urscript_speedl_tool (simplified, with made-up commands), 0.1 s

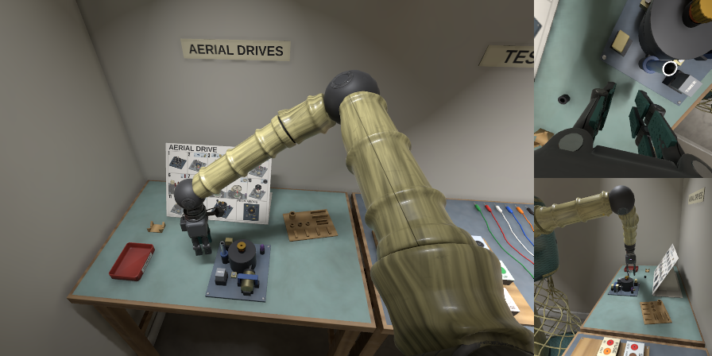R -213 732 539, 1 100 0, 15 -1 -99, 35. Base. Head -27 39. Camera 1633, 0 63 77, 100 0 0

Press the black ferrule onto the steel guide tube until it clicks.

speedl(in_tool([-0.113, -0.228, 0.056, 0.00, 0.00, 0.00]), a=5)
rq_move(176)
set_base([0.000, 0.000, 0.00])
set_head([0.00, 0.00])
